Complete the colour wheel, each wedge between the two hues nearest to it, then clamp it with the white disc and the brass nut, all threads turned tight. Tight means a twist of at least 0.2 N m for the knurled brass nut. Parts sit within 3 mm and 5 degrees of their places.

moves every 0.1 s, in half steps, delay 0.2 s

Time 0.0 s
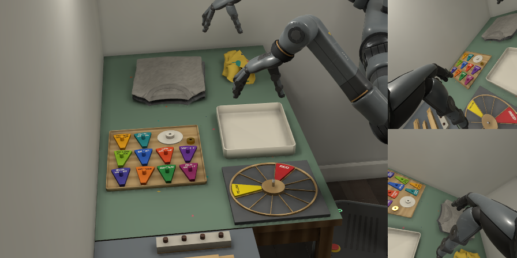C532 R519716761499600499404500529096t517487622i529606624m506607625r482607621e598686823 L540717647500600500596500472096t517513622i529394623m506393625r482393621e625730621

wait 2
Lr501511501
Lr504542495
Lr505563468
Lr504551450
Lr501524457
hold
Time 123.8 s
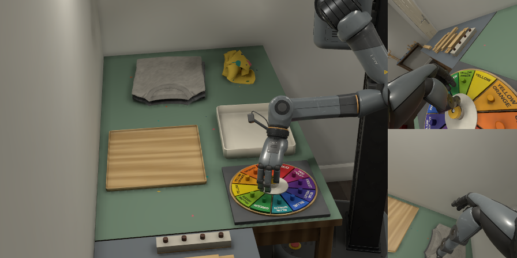C532 R479678756500600499402500519096t517487622i529606623m506607625r482607621e551648826 L545786634500600500529500596025t519470623i526428624m506429625r487460567e642735673

L531502512t496509501
L527502507t495507501
R502498498 L521500511t494504501
L511500511t495500500
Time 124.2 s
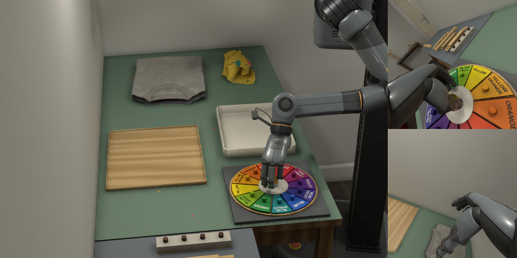C532 R479678756500600499402500520096t517487622i529606623m506607625r482607621e551647826 L549787639500600500529500596035t521480624i526428624m506429625r487460567e646734676

R500500500 Lt498497500
Lt500496499
hold
L500500502
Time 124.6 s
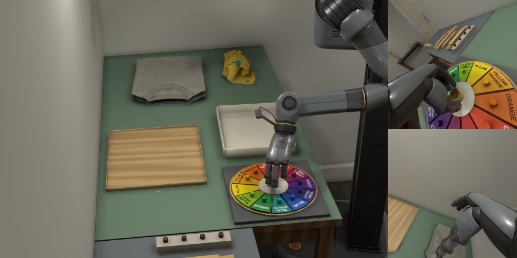C532 R479678756499600499402500519096t517487622i529606623m506607625r482607621e551647825 L551787640500600500529500596035t516481624i526428624m506429625r487460567e648733678

hold
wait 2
L500500502
hold
hold
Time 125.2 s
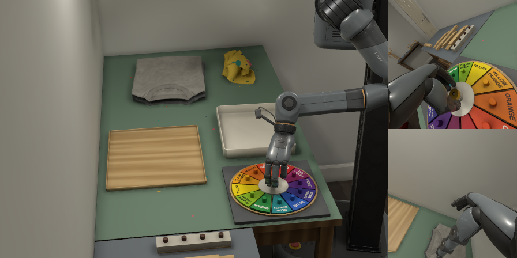C532 R479678756499600499402500519096t517487622i529606623m506607625r482607621e551647825 L551787640500600500529500596033t516478623i526428624m506429625r487460567e648733678

hold
L508500485
L514500469e511486489
L512500465e508488485
L502500466t501497500e500496486
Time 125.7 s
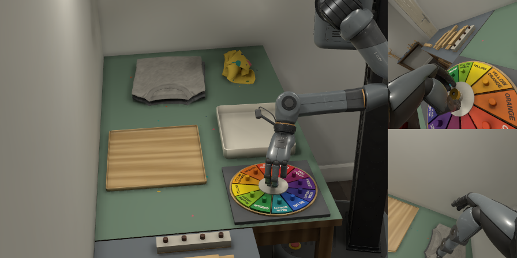C532 R479678756499600499402500519096t517487622i529606623m506607625r482607621e551647825 L552787640500600500529500596033t516478623i526428624m506429625r487460567e648733678

L491500471t501494500e490502485
L481498474t502492500
L472498483t504490499
L466498494
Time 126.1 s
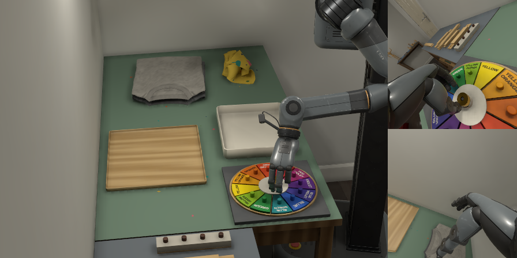C532 R479678756499600499402500519096t517487622i529606623m506607625r482607621e551647825 L553787633500600500529500596039t514484624i526428624m506429625r487460567e649731675

L467500508t506494500
L471500521t506499500
R500500504 L483500528t505503501
L492500531t503506501
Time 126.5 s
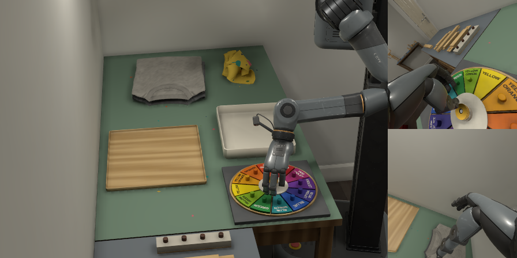C532 R479678755499600499402500519096t517487622i529606623m506607625r482607621e551647825 L548787631500600500529500596027t515472623i526428624m506429625r487460567e644734673

R502498500 L507500527t501507501
L517502524t499508501
L524500515t497508501
R502500500 L527500509t495508501
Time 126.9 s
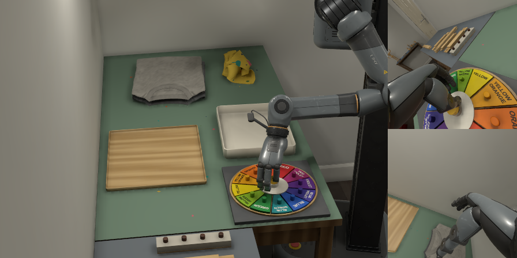C532 R479678756500600499402500519096t517487622i529606623m506607625r482607621e551647826 L546787636500600500529500596027t522472623i526428624m506429625r487460567e643736674

L523500509t494506501e520486504
L515500512t494502500
L505500509t497498500
Lt499497499
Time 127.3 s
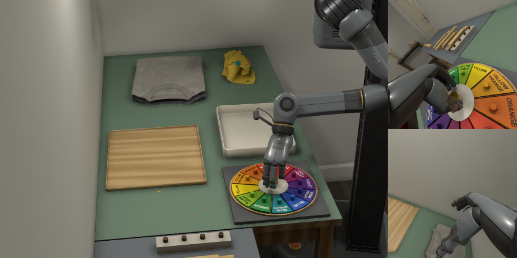C532 R479678756500600499402500519096t517487622i529606623m506607625r482607621e551647826 L550787639500600500529500596036t519481624i526428624m506429625r487460567e647733677

Lt501497499
Lt501498500
L502500498
L510500485
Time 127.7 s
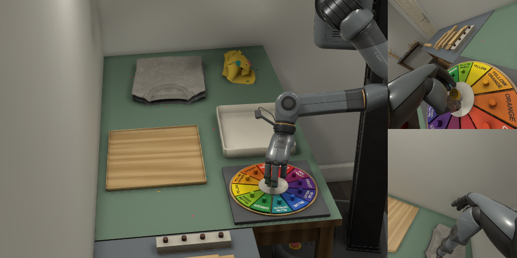C532 R479678756499600499402500519096t517487622i529606623m506607625r482607621e551647825 L551787640500600500529500596034t516479623i526428624m506429625r487460567e648733677

L515502474
L510502469
L502500466t500496499
L492500469
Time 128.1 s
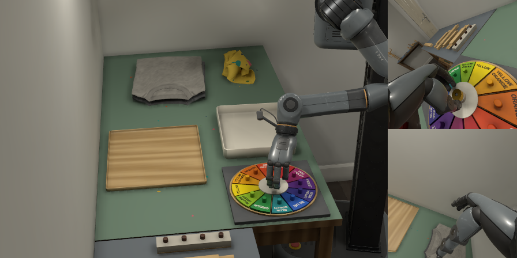C532 R479678756499600499402500519096t517487622i529606623m506607625r482607621e551647825 L552787638500600500529500596034t517480624i526428624m506429625r487460567e649732677

L481500474t502491499
L474500483t504490499
L466498494t506491499
L467498508e475514489
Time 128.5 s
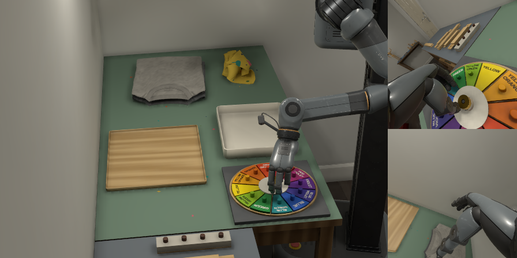C532 R479678756499600499402499519096t517487622i529606623m506607625r482607621e551647825 L552787632500600500529500596037t513482623i526428624m506429625r487460567e648732674

L467498520t506498500e477514493
L472500531t503503501e478516499
L475500537t502505501e479518506
L497500538t499505501e499506512
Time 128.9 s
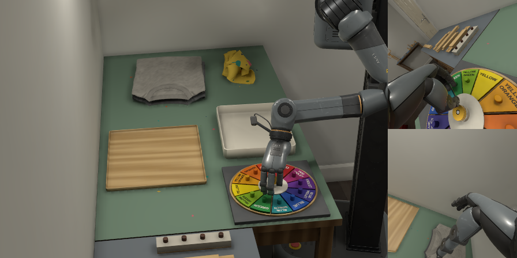C532 R479678756499600499402500519096t517487622i529606623m506607625r482607621e551647825 L546787632500600500529500596025t518470622i526428624m506429625r487460567e643735672

L520500535t498504501
L538500521
L541500507
L528500499
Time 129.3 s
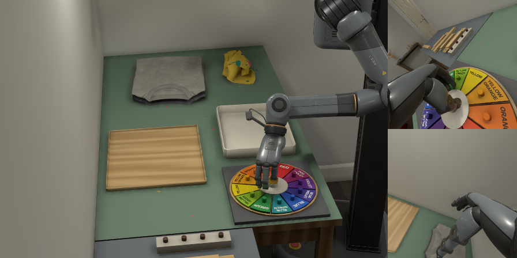C532 R479678756500600499402500519096t517487622i529606623m506607625r482607621e551647826 L544787639500600500529500596030t519476623i526428624m506429625r487460567e643736675

Lt499500500
L500500498
hold
hold
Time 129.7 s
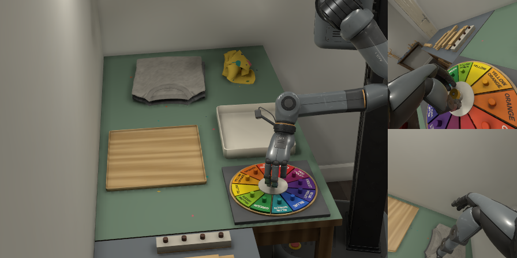C532 R479678756499600499402500519096t517487622i529606623m506607625r482607621e551647825 L551787640500600500529500596032t517478624i526428624m506429625r487460567e648733677

hold
hold
hold
L500500498
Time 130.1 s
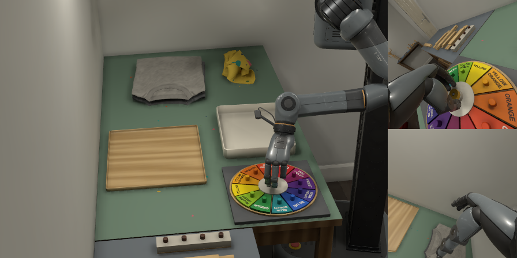C532 R479678756499600499402500519096t517487622i529606623m506607625r482607621e551647825 L551787640500600500529500596032t517478624i526428624m506429625r487460567e648733677

hold
L502500500
hold
L500500502500490500500t500502500i500498500m500498500
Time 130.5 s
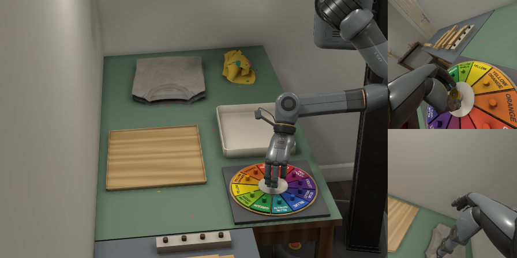C532 R479678756499600499402500519096t517487622i529606623m506607625r482607621e551647825 L551787640500600500529500596032t517478624i526428624m506429625r487460567e648733677

L496502503500472500500e473524509
L496502503500454500500m500498500e458530497
L496500502500438500500e443538501
L498500498500436500500e442536497
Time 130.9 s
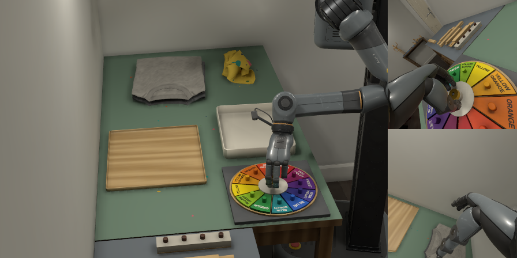C532 R479678756499600499402500519096t517487622i529606623m506607625r482607621e551647825 L551787641500600500515500599036t517479624i526427624m506427625r487460567e646735678

L498500498500444498500
L500500498498464498500e461522505
L500500500500484500500
L502498500500496500500
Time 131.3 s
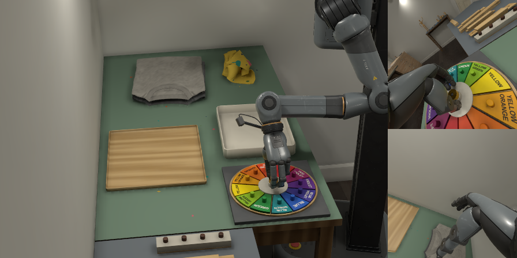C532 R479678756499600499402500519096t517487622i529606623m506607625r482607621e551648826 L550787640500600500473500596036t517479624i526426624m506427625r487460567e634742678

hold
L500500500
Lt500494500i500505500m500506500
Li499511500m500511500
Lt500494500m500505500
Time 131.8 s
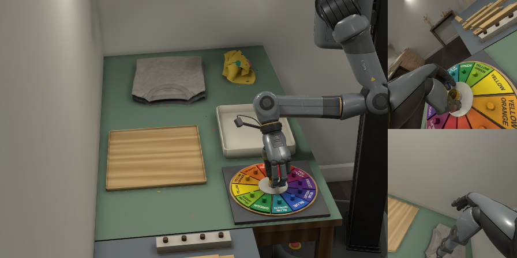C532 R479678756499600499402500519096t517487622i529606623m506607625r482607621e551647826 L551787640500600500469500595036t517479624i526426624m506427625r487460567e632743679

Lt500495500i500505500m500506500
Lt501494499m500503499
Lt502483495i500506498m500509497r500500498
Lt502476491i499510496m500512494r500500497
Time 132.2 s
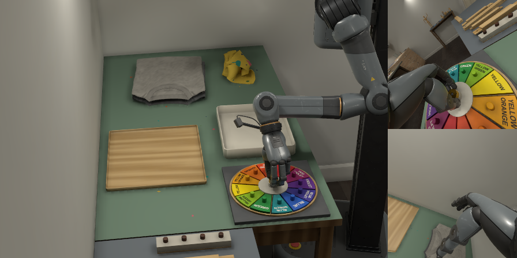C532 R479678756499600499402500519096t517487622i529606623m506607625r482607621e551647826 L550787640500600500469500595022t517474624i525436625m506435625r487460567e632743679

Lt501484495i500506498m500509496
L502498500500508500500t501481495i499508498m500511496r500500497
L502498500500524500500r500500497
L502498500500540500500t501480494m500511496r500500497
L504498502500552500500
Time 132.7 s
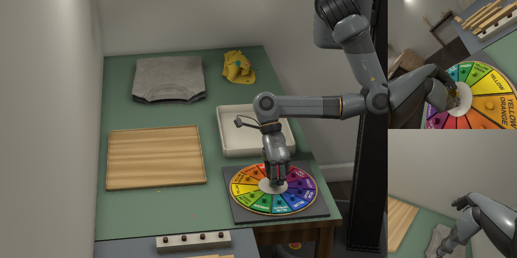C532 R479678756500600499402500519096t517487622i529606623m506607625r482607621e551647826 L550788640500600500470500595019t517472623i525438624m506436624r487460564e633743678

L504498502500560500500t501481494r500500497e559444459
L504498500500564500500t500483495i500507498m500510496
L504498500500566500500t500485496i500506498r500499497
L506498501502566500500t500485496m500509497
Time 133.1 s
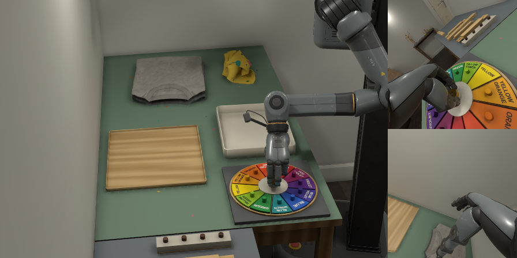C532 R479678756500600499402500519096t517487622i529606623m506607625r482607621e551648826 L550787641500600500507500600019t517472624i525438624m506436625r487460560e643735672

L506498501502560500500t500486496i500505498r500499499e539428458
L504498500500550502500m500508497r500499499
L504498500500534502500t500493498i500503499m500504498
Lt499500500i500501500m500501500r500501500
